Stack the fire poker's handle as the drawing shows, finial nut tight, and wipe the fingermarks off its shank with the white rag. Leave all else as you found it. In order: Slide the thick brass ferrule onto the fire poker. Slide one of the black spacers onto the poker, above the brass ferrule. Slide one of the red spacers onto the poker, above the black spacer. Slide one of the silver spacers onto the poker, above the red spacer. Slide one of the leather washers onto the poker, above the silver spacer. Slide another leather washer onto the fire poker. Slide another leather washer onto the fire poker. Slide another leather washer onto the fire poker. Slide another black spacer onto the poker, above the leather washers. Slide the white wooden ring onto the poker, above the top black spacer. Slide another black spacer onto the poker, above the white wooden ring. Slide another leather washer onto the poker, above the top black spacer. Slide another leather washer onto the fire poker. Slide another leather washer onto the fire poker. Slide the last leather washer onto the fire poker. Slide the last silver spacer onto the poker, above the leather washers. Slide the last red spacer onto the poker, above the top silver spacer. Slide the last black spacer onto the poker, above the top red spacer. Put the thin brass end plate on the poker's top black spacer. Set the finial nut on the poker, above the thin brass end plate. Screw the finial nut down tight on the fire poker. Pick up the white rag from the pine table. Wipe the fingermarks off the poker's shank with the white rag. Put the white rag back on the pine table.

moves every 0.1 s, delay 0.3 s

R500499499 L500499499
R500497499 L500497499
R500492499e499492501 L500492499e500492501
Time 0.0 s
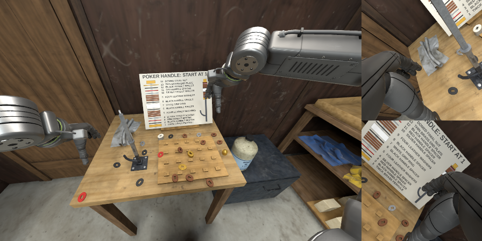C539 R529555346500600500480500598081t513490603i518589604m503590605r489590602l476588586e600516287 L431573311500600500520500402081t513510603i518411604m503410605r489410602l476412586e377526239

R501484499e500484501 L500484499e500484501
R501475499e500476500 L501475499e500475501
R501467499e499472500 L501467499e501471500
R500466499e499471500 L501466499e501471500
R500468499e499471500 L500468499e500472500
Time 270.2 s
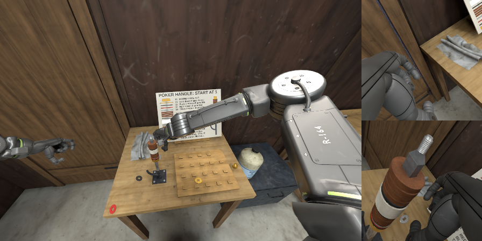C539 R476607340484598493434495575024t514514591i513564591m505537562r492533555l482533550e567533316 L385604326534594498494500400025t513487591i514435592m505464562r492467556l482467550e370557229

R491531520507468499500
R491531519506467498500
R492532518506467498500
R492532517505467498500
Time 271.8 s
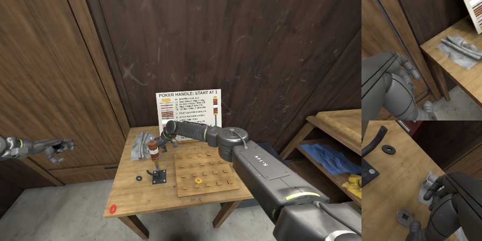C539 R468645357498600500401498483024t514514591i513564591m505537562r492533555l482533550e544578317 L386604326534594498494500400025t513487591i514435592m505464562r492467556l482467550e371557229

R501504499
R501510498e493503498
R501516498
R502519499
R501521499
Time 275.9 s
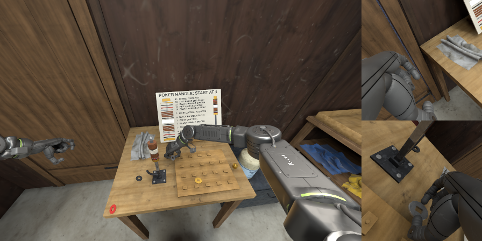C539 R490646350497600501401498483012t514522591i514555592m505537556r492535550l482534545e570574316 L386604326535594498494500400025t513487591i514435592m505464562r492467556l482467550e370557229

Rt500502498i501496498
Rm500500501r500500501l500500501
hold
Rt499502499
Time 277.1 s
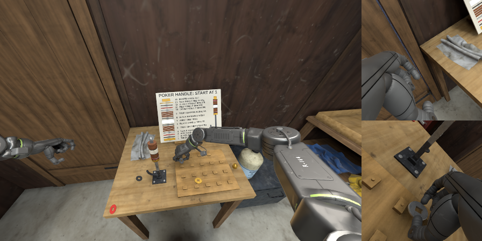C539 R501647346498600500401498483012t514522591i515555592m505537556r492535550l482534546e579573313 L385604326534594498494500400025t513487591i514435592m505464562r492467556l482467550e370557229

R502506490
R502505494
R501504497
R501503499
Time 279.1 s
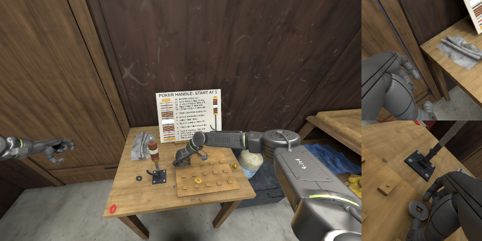C539 R501650341498600494401497483020t514517591i514562592m505537560r492534553l482534547e580576312 L385604326534594498494500400025t513487591i514435592m505464562r492467556l482467550e370557229

R500505498484493496500
R500504498485493496500
R500501499
hold
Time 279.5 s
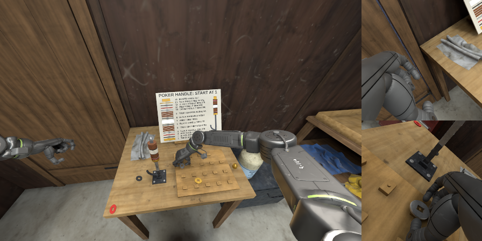C539 R501651341500599487402498481020t514517591i514562592m505537562r492534555l482533550e577577313 L385604326534594498494500400025t513487591i514435592m505464562r492467556l482467550e370557229

hold
hold
hold
hold
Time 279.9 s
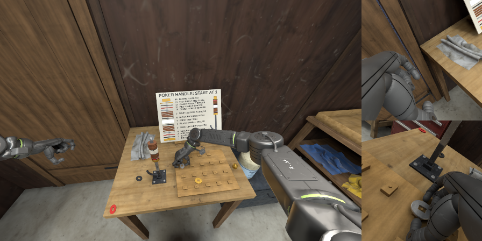C539 R501652340504597475403498475020t514517591i514562592m505537562r492534555l482533550e570580314 L386604326534594498494500400025t513487591i514435592m505464562r492467556l482467550e371557229

R501498499
hold
hold
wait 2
Rt500505500i501494500
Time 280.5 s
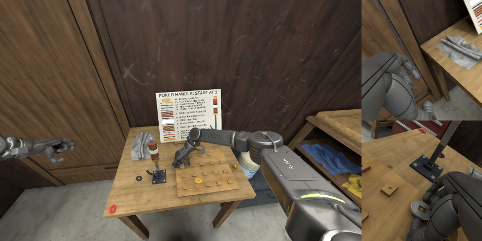C539 R501652340505597474403498475020t514517591i514562592m505537562r492534556l482533550e570579314 L385604326534594498494500400025t513487591i514435592m505464562r492467556l482467550e370557229

hold
Ri500494500
Rt500502500i500494500
Rt500499499i501497498
Rt500502498i501496497m500500498r500500498l500500498
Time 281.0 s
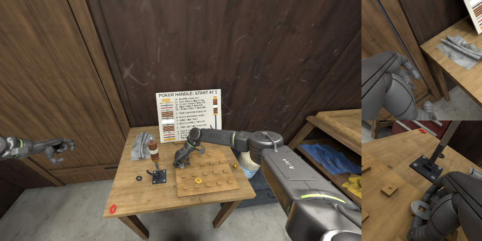C539 R501652340505597474403498475014t514520591i514557592m505537562r492534556l482533550e570579314 L385604326534594498494500400025t513487591i514435592m505464562r492467556l482467550e370557229

Rt500505498i501495497m500500497
Ri500496498r500500497
R501498499t501506498i501494498m500500497l501500498
R501496499r500500498
R501490499500502500500m500500497r500500498l501500498
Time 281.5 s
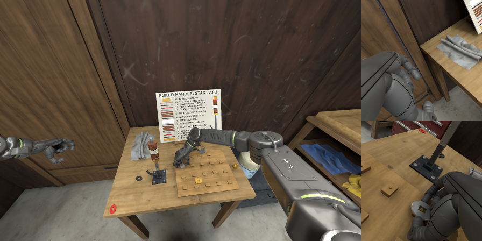C539 R501652340505597474403498475013t514521590i515555591m505537560r492534554l482533549e570579314 L385604326534594498494500400025t513487591i514435592m505464562r492467556l482467550e370557229

R501484499500503500500t500504499i501493498r500500498l500500498e506488502
R500477499500507500500
R499470498500511500500m500500498r500500498l500500498
R498466497500516501500
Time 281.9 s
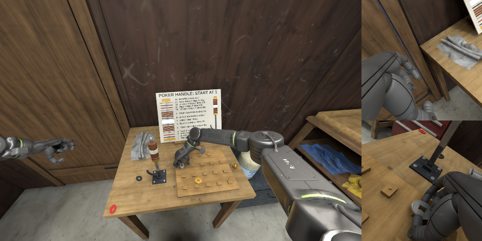C539 R501651340505597474403498476012t515522590i515556591m505537557r492534552l483533547e571579314 L385604326534594498494500400025t513487591i514435592m505464562r492467556l482467550e370557229

R497464496500520501500
R497463496500523501500m500501498r500501499l500501499
R496463495500524500500e523470495
R496462495500525500500e519468496
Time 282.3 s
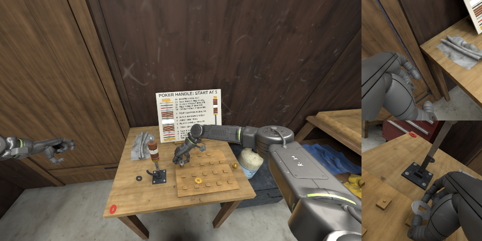C539 R501642340502597474401498486012t515522591i515555592m505537555r492533549l482533545e576573314 L385604326534594498494500400025t513487591i514435592m505464562r492467556l482467550e370557229

R496463495499525501500r499501499l500501499e516465496
R496462495499525501500e515465495
R496462495499525501500e510461495
R496462495500525501500e507461495
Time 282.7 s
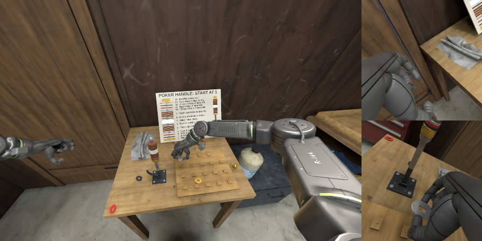C539 R499631339496597475401499512012t515522591i515555592m505538553r492534548l482534544e584564312 L385604326534594498494500400025t513487591i514435592m505464562r492467556l482467550e370557229

R496463495500525501500r500501499
R496462494500525501500
R496463494499525500500
R496463494499525500500
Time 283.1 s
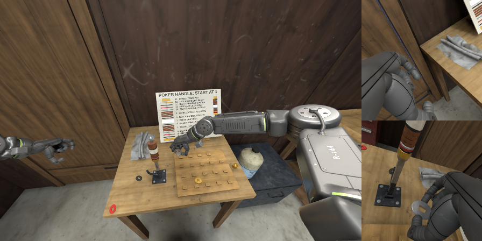C539 R497618338488597477408498539012t515522591i514555592m505538553r491535548l482535543e588551311 L385604326534594498494500400025t513487591i514435592m505464562r492467556l482467550e370557229

R495463495500525500500
R495462495500526500500
R496462495500526501500
R495463494500526501500
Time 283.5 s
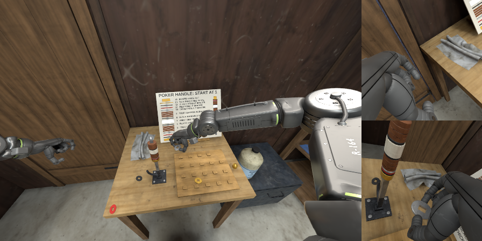C539 R496607337483597481422498563012t515522591i514555592m505538553r491536547l482535543e589539308 L385604326534594498494500400025t513487591i514435592m505464562r492467556l482467550e370557229

R493464493500526501500e489478498
R490466492500525500500
R486469490500525500500
R482472488500525500500
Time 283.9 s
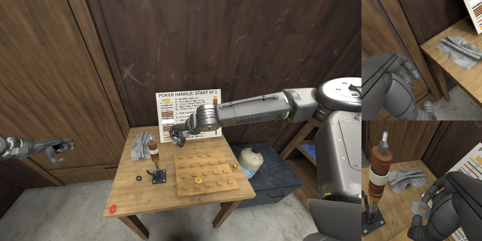C539 R494595335478597487443498582012t515522591i514555592m505538553r491536547l482535543e589533307 L385604326534594498494500400025t513487591i514435592m505464562r492467556l482467550e370557229

R479476486500524500500
R476480486501520500500
R475486487501516500500
R477491490500511500500
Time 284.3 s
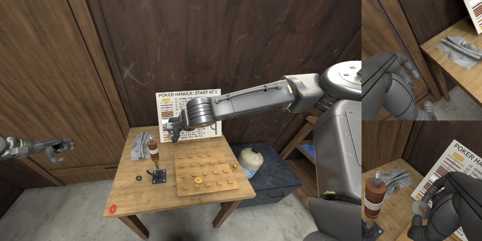C539 R490585333475597493468498595012t515522591i514555592m505538553r491536547l482535543e582525307 L385604326534594498494500400025t513487591i514435592m505464562r492467556l482467550e370557229

R482496493500506500500
R489499496
R495500498
hold
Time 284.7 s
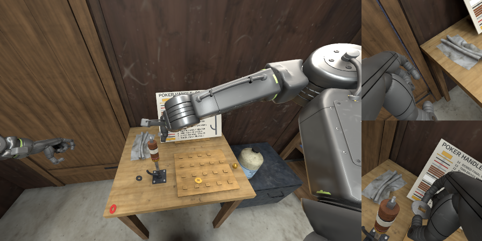C539 R482580329474597499487498599012t515522591i514555592m505538553r491536547l482535543e570520309 L385604326534594498494500400025t513487591i514435592m505464562r492467556l482467550e371557229

R500499499
hold
hold
hold
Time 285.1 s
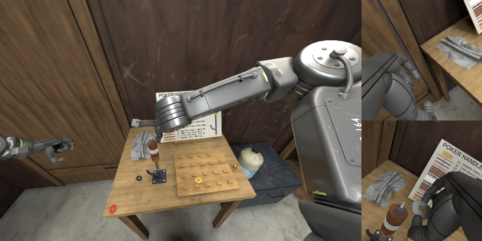C539 R479580329474597499489498599012t515522591i514555592m505538553r491536547l482535543e566519310 L386604326534594498494500400025t513487591i514435592m505464562r492467556l482467550e371557229

R500499499
R497500499e493496500
R493500498500500499500e488496501
R489500498e483496501
R487501498
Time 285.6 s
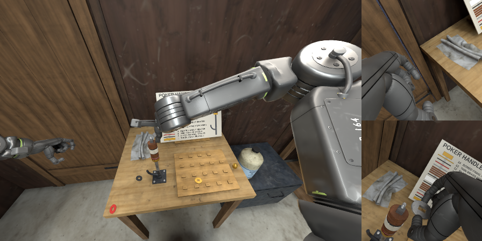C539 R478580329474597499489498599012t515522591i514555592m505538553r491536547l482535543e566519310 L386604326534594498494500400025t513487591i514435592m505464562r492467556l482467550e370557229

R487502498500500499500
R490503498
R494505498
R497507499t499505498
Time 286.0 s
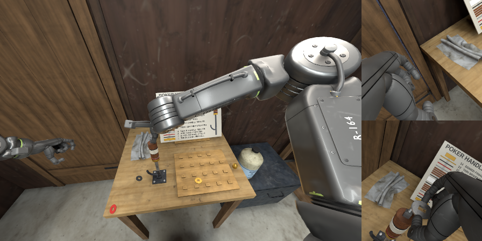C539 R474580328476597499489498599012t515522591i514555592m505538553r491536547l482535543e562518310 L386604326534594498495500400025t513487591i514435592m505464562r492467556l482467550e371557229

R500510499
R501512499
R501513499
R501513499
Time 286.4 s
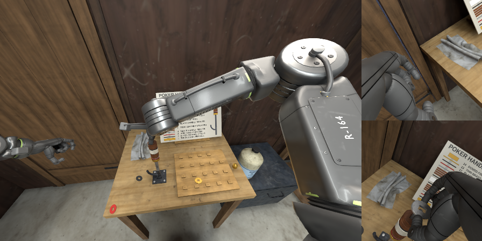C539 R472582328476597499489498599012t514522591i514555592m505538553r491536547l482535543e558518311 L386604326534594498494500400025t513487591i514435592m505464562r492467556l482467550e371557229

R501511499
R502509499
R502506499
hold
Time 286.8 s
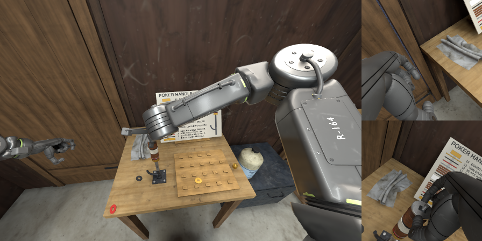C539 R472586328476597499489498599012t514522591i514555592m505538553r491536547l482535543e557520312 L386604326534594498494500400025t513487591i514435592m505464562r492467556l482467550e371557229

hold
hold
hold
hold
hold
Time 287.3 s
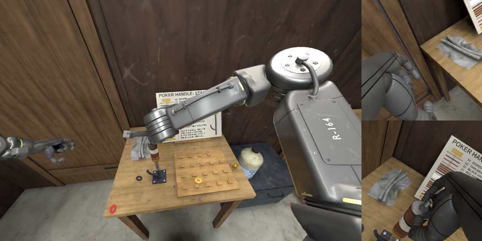C539 R472588328476597499489498599012t514522590i514556592m505538553r491536547l482535543e557522313 L386604326534594498494500400025t513487591i514435592m505464562r492467556l482467550e371557230

hold
hold
hold
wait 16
Rt501502499i501496498
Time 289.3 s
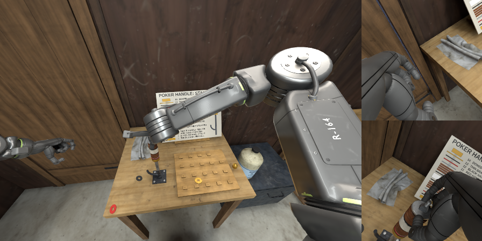C539 R472588328476597499489498599012t514522590i514556592m505538553r491536547l482535543e557522313 L386604326534594498494500400025t513487591i514435592m505464562r492467556l482467550e371557230

Rt500501500i500499500
R502500499t500499500i500501500
R503500499t499498500i500501500
R503500500t499497500i500501499
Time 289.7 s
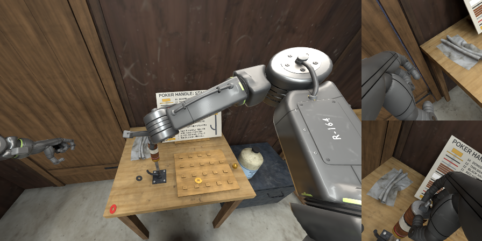C539 R472588328476597499489498599012t514522590i515556592m505538553r491536547l482535543e557522313 L386604326534594498494500400025t513487591i514435592m505464562r492467556l482467550e371557230

R504499500t499496501i500502500
R509498500t499492501i499507500m500499503r500499502l500499502
R516495500t500495500m500500505r500498505l500498505
R521487501501498500500i499504499m500500505r500500504l500499503e522493493
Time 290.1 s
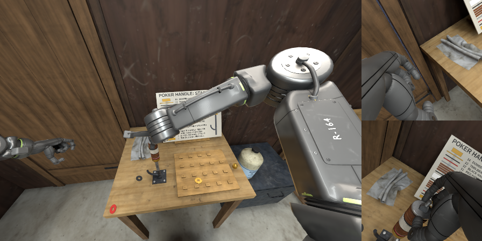C539 R472588328476597499489498599016t513520590i514558592m505538553r491536547l482535543e557522313 L386604326534594498494500400025t513487591i514435592m505464562r492467556l482467550e371557229

R522478501501495500500m500500505r500500502
R517464500501490499500m500499504r500500502l500500501
R510454498501485499500m500499503
R496452493501482499500m500500502
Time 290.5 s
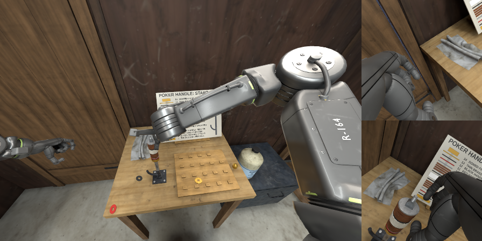C539 R477586329476597499488498599024t513514590i513564592m505537558r492535551l482533546e562521312 L386604326534594498494500400025t513487591i514435592m505464562r492467556l482467550e371557229

R483458486501480499500r500500502l501500501e501485491
R467470477501479499500l501500501e482487497
R455482469501478499500r500500502l500500501e468490501
R447491464501478499500l500500501e457494504
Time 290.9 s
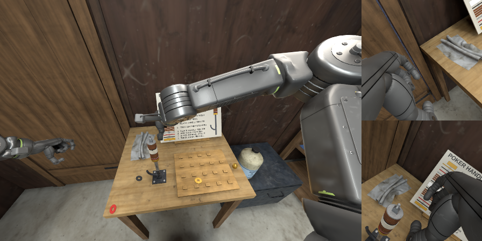C539 R479573328477597497473497596024t513514590i513564591m505536562r492534553l481533547e570517308 L385604326534594498494500400025t513487591i514435592m505464562r492467556l482467550e370557229

R443496461501478500500l500500501e451497505
R441498460501478500500e448499504
R440500459501478500500l501500501e446502502
R440500459501478500500e444505500
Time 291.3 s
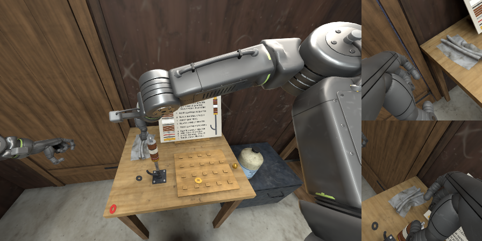C539 R464567319481598493451496587024t513514590i513564591m505537562r492534555l482533549e562513307 L385604326534594498494500400025t513487591i514435592m505464562r492467556l482467550e371557229

R441501459501478500500l500500501e444508498
R445506462501478500500e448512498
R451513466501478500500e453519500
R463527474501478501500e463534508
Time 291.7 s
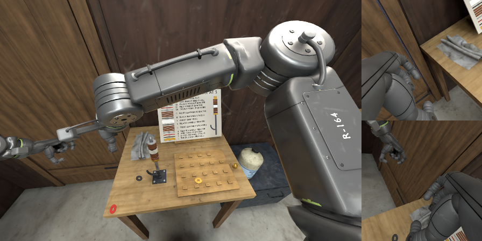C539 R445566306484598490431496572024t513514590i513564591m505537562r492534555l482533550e545513308 L386604326534594498494500400025t513487591i514435592m505464562r492467556l482467550e371557229

R474541482501478501500e473552517
R486555490501478500500e483570524
R494565495501478500500e492583525
R498570497501478500500e497589520
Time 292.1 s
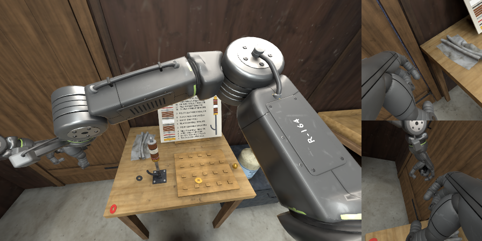C539 R430571296488598487415496553024t513514590i513564591m505537562r492534555l482533550e530518308 L386604326534594498494500400025t513487591i514435592m505464562r492467556l482467550e371557230

R500572498501478500500e499588512 Le500500501
R501572498501479500500e500584504
R501573499502479500500e501573498
R501573499502479500500e500568492
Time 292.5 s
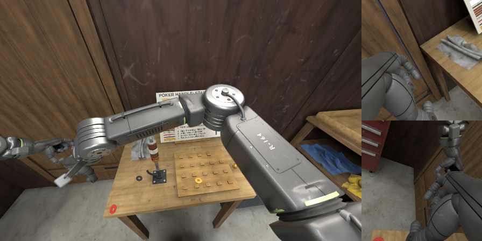C539 R427592295492599486405497531024t513514590i513564591m505537562r492534555l482533550e526541315 L386604326534594498494500400025t513487591i514435592m505464562r492467556l482467550e371557229

R501573499502479500500e497563487
R501571499501480499500e496561482
R501568498501482499500e494551481
R501560498501486500500e494541482
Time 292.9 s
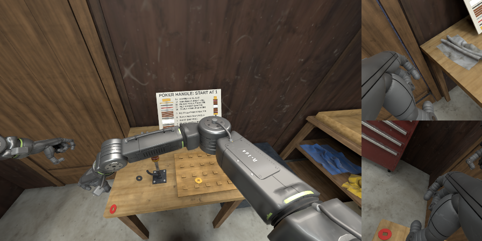C539 R427615295496599486400497508024t513514590i513564591m505537562r492534555l482533550e526566316 L386604326534594498495500400025t513487591i514435592m505464562r492467556l482467550e371557229

R501550498501491500500e495534483
R501536498501495501500e496528485
R502525498e498522488
R502513499501499500500e499514492
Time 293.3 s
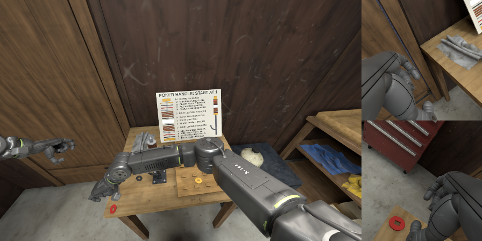C539 R427636295500599486401498488024t513514590i513564591m505537562r492534555l482533550e524583311 L386604326534594498494500400025t513487591i514435592m505464562r492467556l482467550e371557229

Re499507495
hold
R501500499
hold
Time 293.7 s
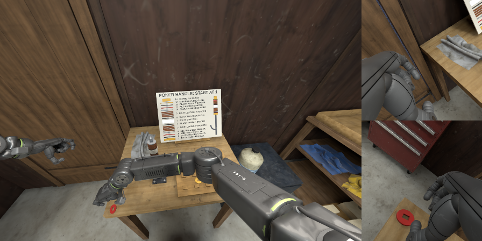C539 R427644294500599486401498485024t513514590i513564591m505537562r492534555l482533550e524591307 L386604326534594498494500400025t513487591i514435592m505464562r492467556l482467550e371557229

hold
R501502499
R501504498
R501510498
R501515497499501500500
R501519496
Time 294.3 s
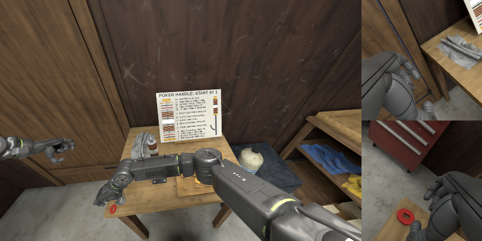C539 R427645294500599487401498485024t513514590i513564591m505537562r492534555l482533550e524592306 L386604326534594498494500400025t513487591i514435592m505464562r492467556l482467550e371557230

R501520496
R501518496
R501514497
R501509498
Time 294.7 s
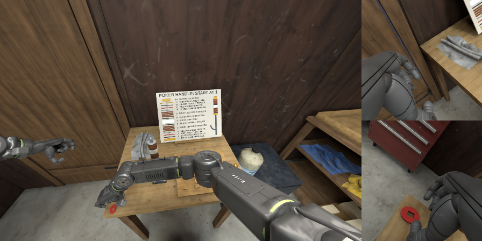C539 R427649294500599486401498486024t513514590i513564591m505537562r492534555l482533550e523594304 L386604326534594498494500400025t513487591i514435592m505464562r492467556l482467550e371557230

R501505499
hold
hold
Rt500500501
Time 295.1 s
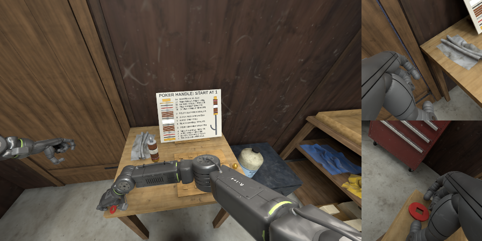C539 R427655293500599486401498486024t513514590i513564591m505537562r492534555l482533550e523596302 L386604326534594498494500400025t513487591i514435592m505464562r492467556l482467550e371557230

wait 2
Rt500504500i500495500
hold
R501501499500500501500i500495500
Ri500495500
Rt500502501i500495500
